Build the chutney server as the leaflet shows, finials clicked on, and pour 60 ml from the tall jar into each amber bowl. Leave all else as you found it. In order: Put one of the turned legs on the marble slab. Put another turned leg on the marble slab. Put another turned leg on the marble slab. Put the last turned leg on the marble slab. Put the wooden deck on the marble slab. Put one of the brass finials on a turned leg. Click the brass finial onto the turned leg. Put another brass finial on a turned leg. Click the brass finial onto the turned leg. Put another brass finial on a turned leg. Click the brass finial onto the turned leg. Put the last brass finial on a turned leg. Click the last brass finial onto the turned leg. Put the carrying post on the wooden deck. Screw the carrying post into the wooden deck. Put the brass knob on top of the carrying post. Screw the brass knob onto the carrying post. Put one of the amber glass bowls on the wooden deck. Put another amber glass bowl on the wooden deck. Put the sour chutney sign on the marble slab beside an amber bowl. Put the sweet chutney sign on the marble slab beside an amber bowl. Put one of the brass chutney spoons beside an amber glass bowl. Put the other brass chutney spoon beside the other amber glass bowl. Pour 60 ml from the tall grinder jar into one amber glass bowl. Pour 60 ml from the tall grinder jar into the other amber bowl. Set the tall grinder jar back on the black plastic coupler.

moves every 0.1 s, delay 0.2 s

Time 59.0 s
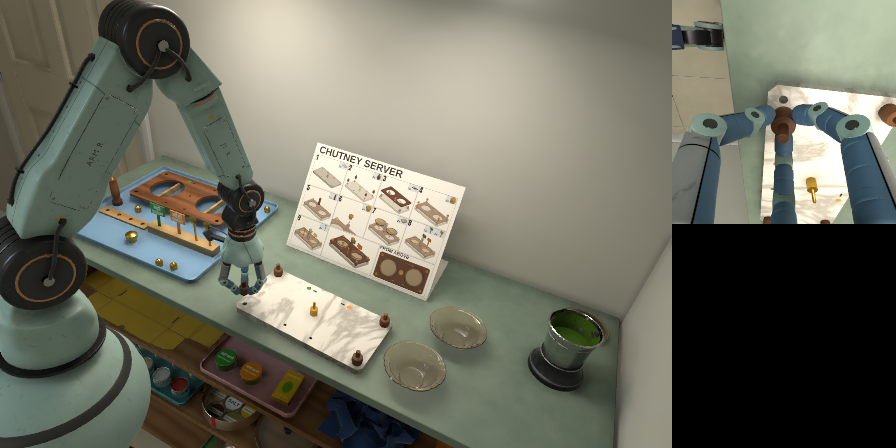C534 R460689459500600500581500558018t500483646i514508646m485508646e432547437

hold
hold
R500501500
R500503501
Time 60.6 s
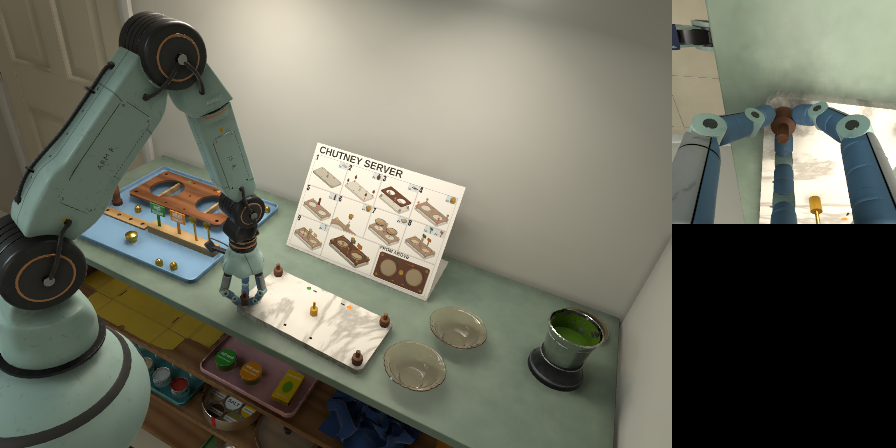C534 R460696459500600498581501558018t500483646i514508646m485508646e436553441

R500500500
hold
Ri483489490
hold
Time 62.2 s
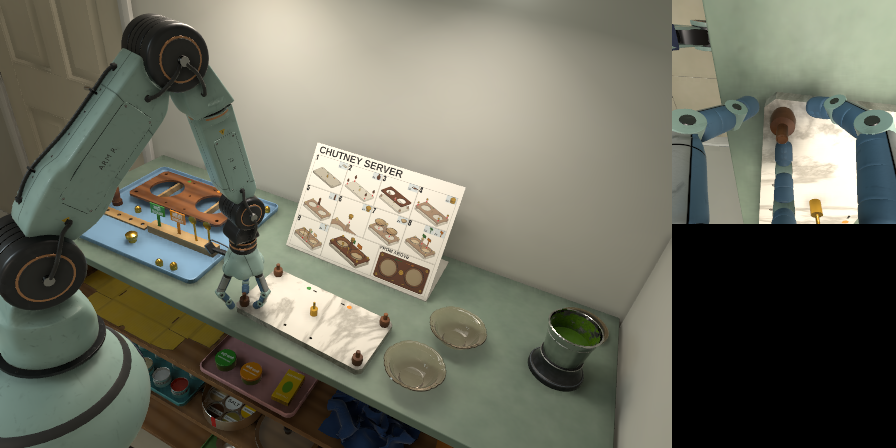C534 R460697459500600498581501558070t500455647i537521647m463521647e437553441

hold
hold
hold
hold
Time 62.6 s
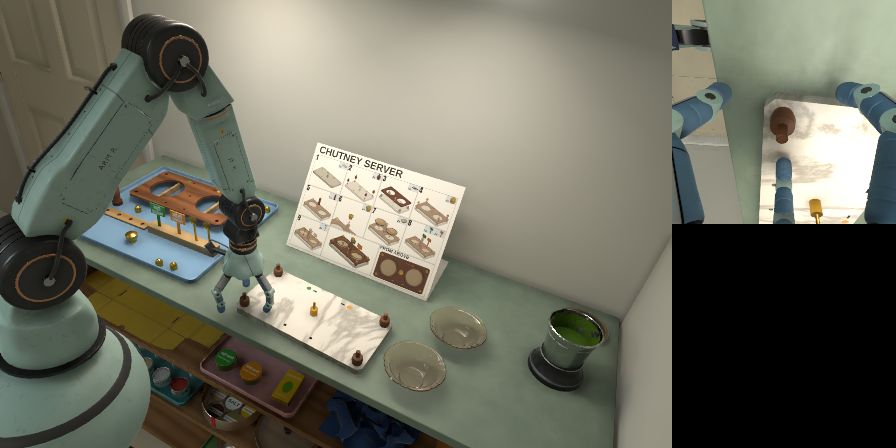C534 R460697459500600498581501558101t500442646i551529647m449529647e437553441

hold
R500499500
hold
R500494500
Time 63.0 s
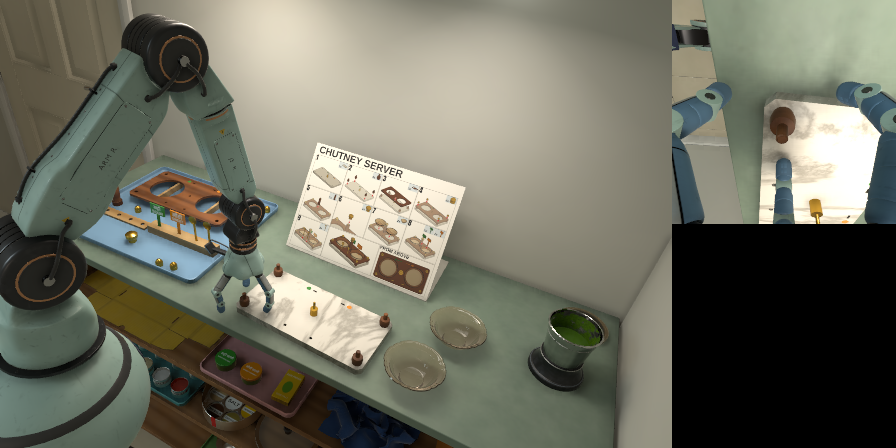C534 R460697459500600498581501558101t500442646i551529647m449529647e436553441

R500487500
R498479503
R495472508500499500500
R488469517500497500500
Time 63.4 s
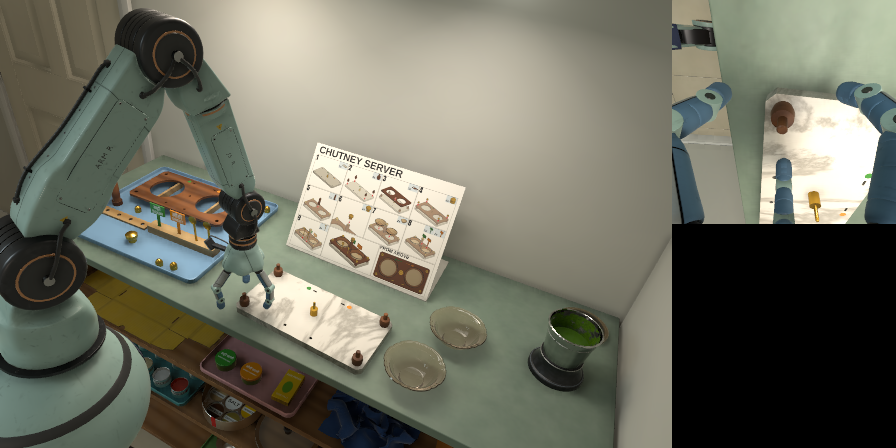C534 R460691459500600498581501558101t500442646i551529647m449529647e433549439

R481468527500495500500
R477472535500494500500
R474478539500494501500
R473483541500494501500
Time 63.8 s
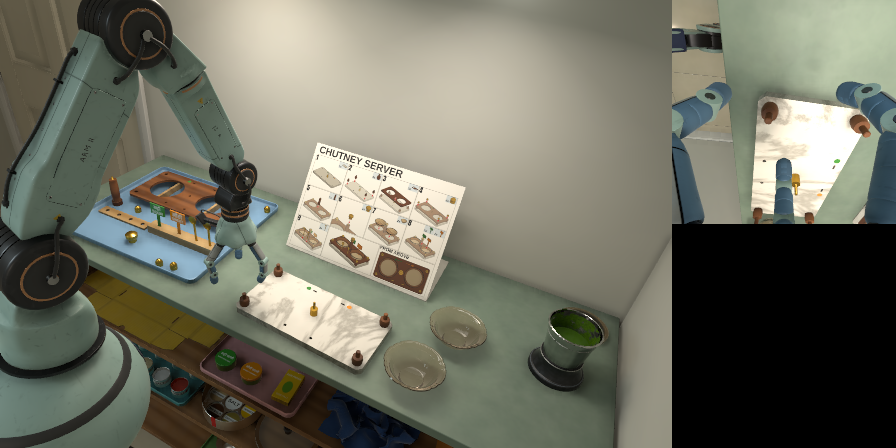C534 R452677472500600498577501564101t500442646i551529647m449529647e422542436

R472486541501494501500
R472489542501494500500
R472492542501494500500
R471494543501494501500
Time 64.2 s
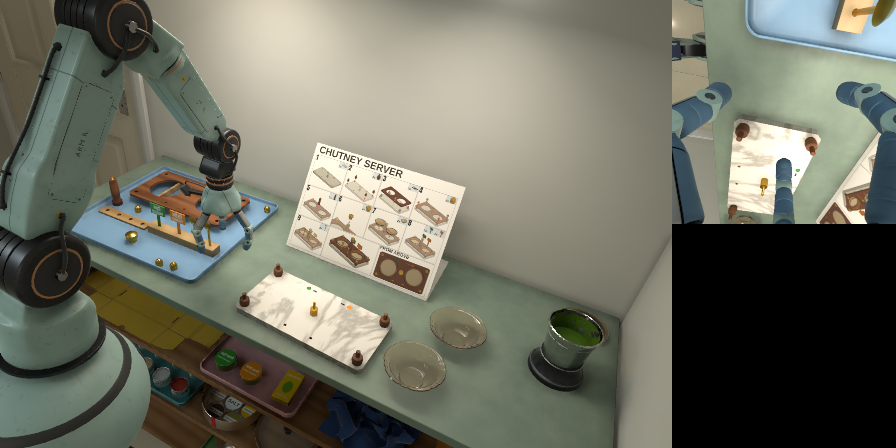C534 R440671491501600498571501571101t500442646i551529647m449529647e415542440

R471496543501494501500
R471497542500494500500
R472499542500494500500
R471500543501494501500
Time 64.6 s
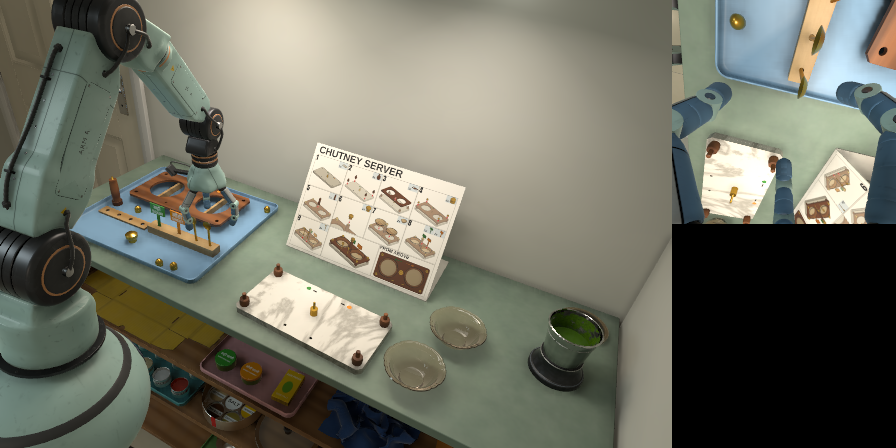C534 R430670507500600499565501576101t500442646i551529647m449529647e410546449

R471501543501494501500
R472503542501494500500
R472505542501494500500
R471506542501494500500
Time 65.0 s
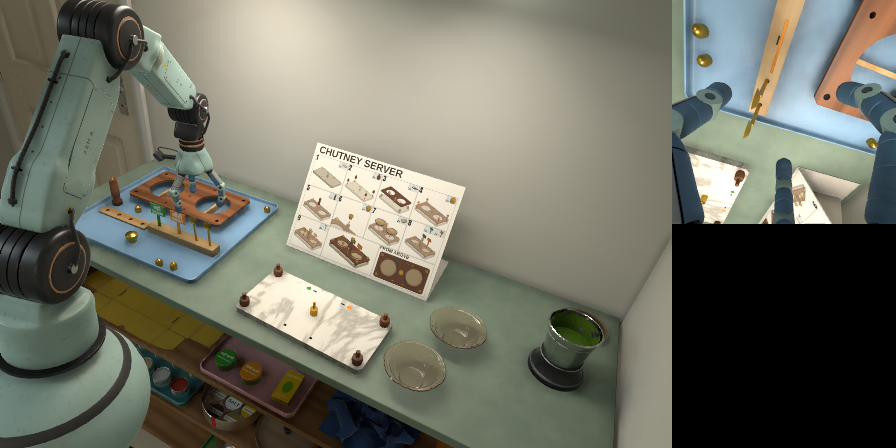C534 R416670529500600499557501582101t500442646i551529647m449529647e405554459

R472508542501494501500
R472511542501494501500
R473514541501494500500
R475519537501495500500
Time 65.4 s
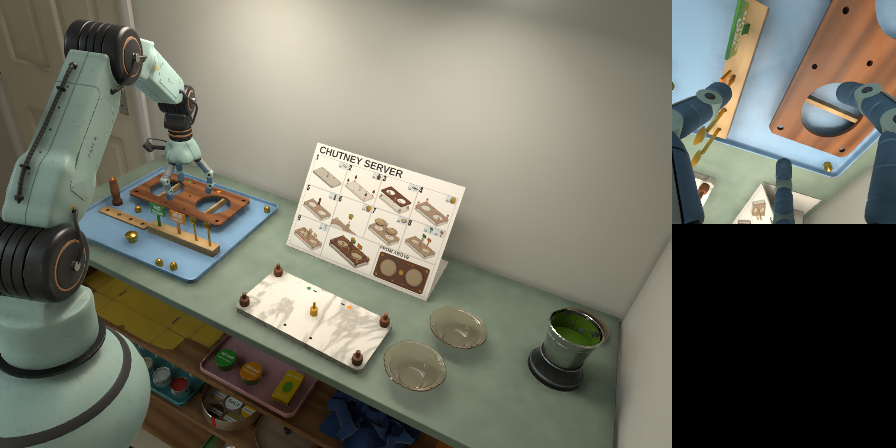C534 R406673545500600499550501586101t500442646i551529647m449529647e400566471

R479522531501496500500
R487521520501497500500
R493517510
R498510503
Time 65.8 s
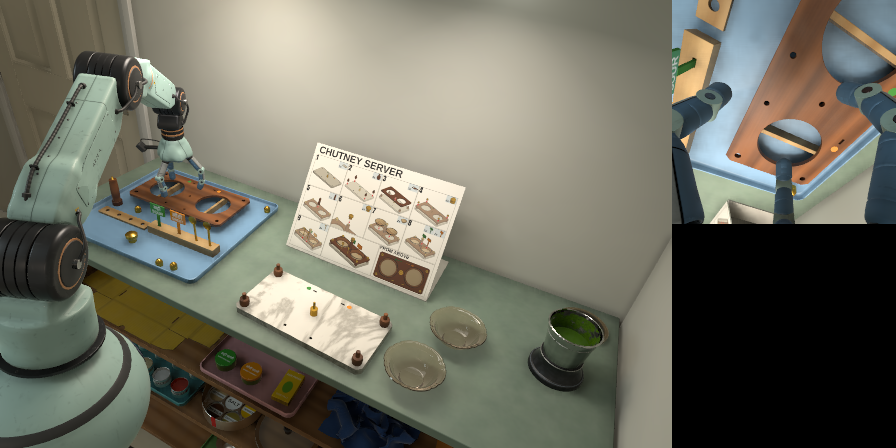C534 R397682558500600499545501590101t500442646i551529647m449529647e395582480

hold
hold
hold
R501508502
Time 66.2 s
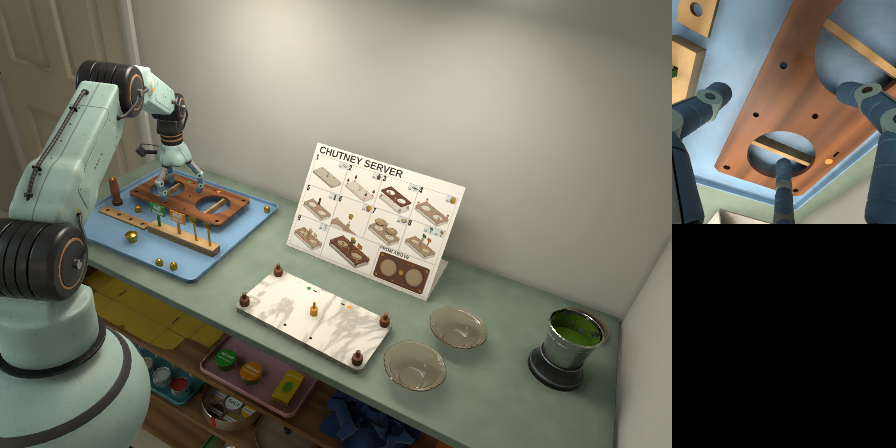C534 R397685559500600500544500590101t500442646i551529647m449529647e395584481

R501516503
R501521502
R501520502
R501519501
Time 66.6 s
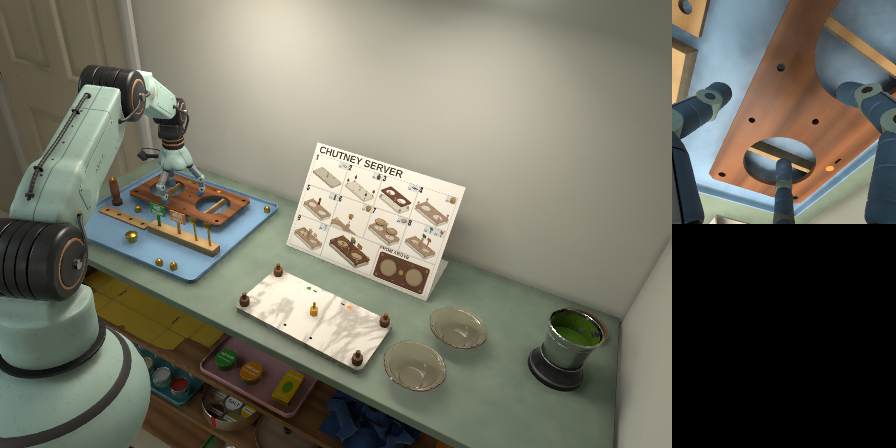C534 R397690560500600500544500590101t500442646i551529647m449529647e395588483

R500515500
R500509500
hold
hold
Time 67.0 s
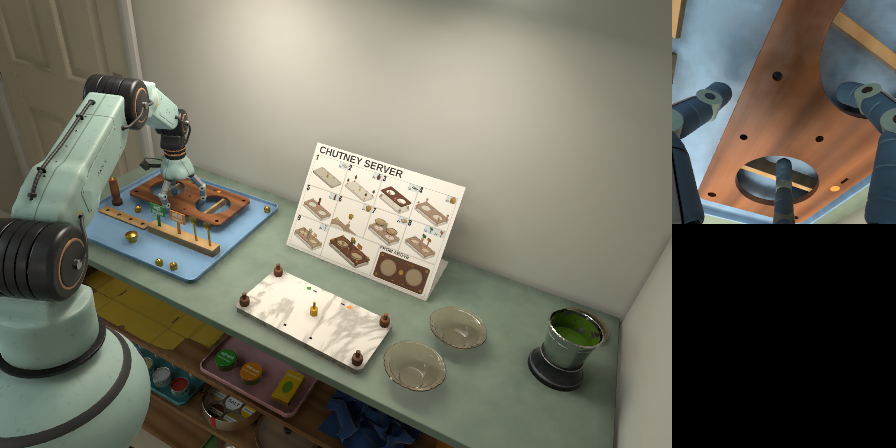C534 R397697560500600500544500590101t500442646i551529647m449529647e395592484

hold
Rt500507500i496498500m504498500
hold
Ri496498500m504498500
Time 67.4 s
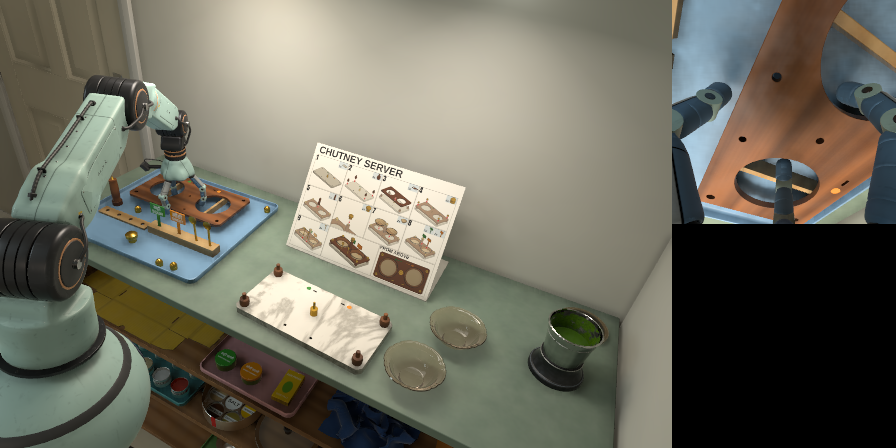C534 R397697560500600500544500590100t500443646i550529647m449529647e395592484

Rt500502500i496498500m504497500
Ri496498500m504497500
Rt500495500i496498500m504497500
Ri496497500m505498500
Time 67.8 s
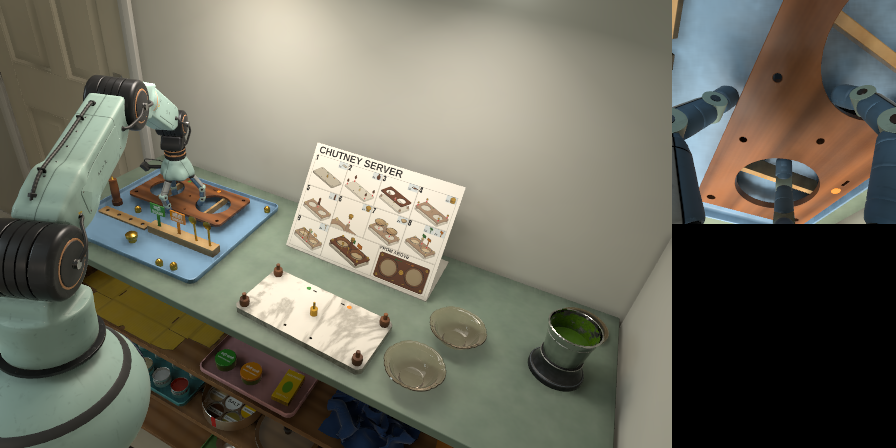C534 R397697560500600500544500590089t500448647i546526647m454526647e395592484

Rt500496500i496497500m505498500
Rt500506500i494497500m506497500
Rt500519498i480489496m520489496
Rt500529495i467482490m532482490
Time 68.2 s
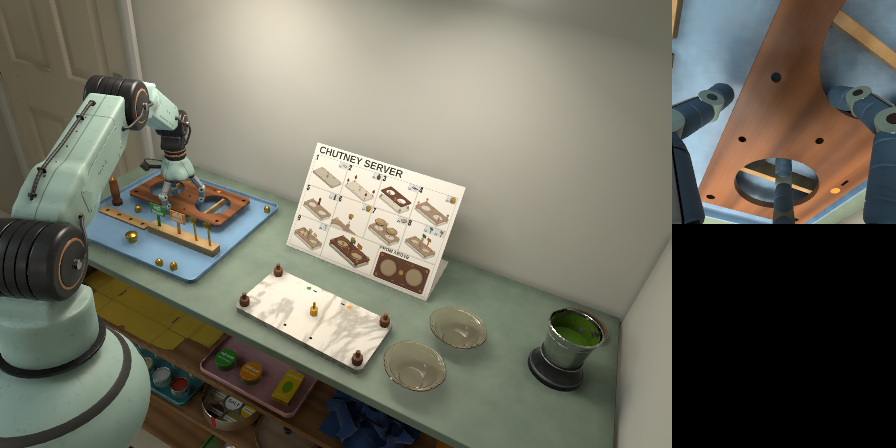C534 R397697560500600500544500590085t500446647i544524647m457524647e395592484

Rt500529494i464480487m536480487
R500496500
R500489500
R501481499
